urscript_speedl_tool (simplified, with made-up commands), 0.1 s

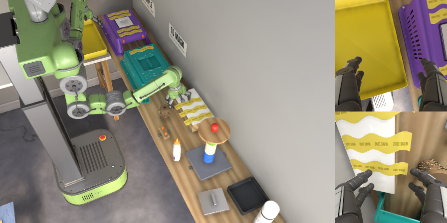R 66 1167 1071, 17 96 23, -88 26 -40, 84, tips 18 -50 147, 18 50 147, -18 49 147, -18 -50 147. L -517 1096 1685, 3 96 27, 98 -8 16, 126, tips 18 74 147, 18 -74 147, -18 -74 147, -18 74 147. Base. Camera 1256, 0 76 65, 100 0 0

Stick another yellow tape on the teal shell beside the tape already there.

right: speedl(in_tool([0.008, -0.030, 0.050, 0.00, 0.00, 0.00]), a=5)
right: rq_move(85)
right: set_thumb([0.000, 0.000, 0.000])
right: set_index([0.000, 0.000, 0.000])
right: set_middle([0.000, 0.000, 0.000])
right: set_ring([0.000, 0.000, 0.000])
left: speedl(in_tool([0.000, 0.000, 0.000, 0.00, 0.00, 0.00]), a=5)
left: rq_move(0)
left: set_thumb([0.000, 0.000, 0.000])
left: set_index([0.000, 0.000, 0.000])
left: set_middle([0.000, 0.000, 0.000])
left: set_ring([0.000, 0.000, 0.000])
set_base([0.000, 0.000, 0.00])
